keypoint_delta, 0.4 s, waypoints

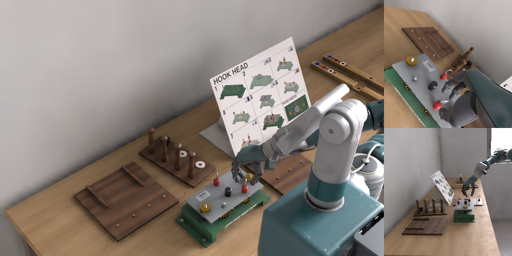R 181 1163 1135, -5 100 -2, -88 -3 48, 25, tips 14 25 124, 26 67 125, 2 63 124, -10 41 59, -21 40 54. Base. Camera 1300, 1 65 76, 100 -2 0

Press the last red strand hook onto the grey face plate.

R532473512519501473483500532t501486500i498516500m504520501r500499506l500500505 B500500500
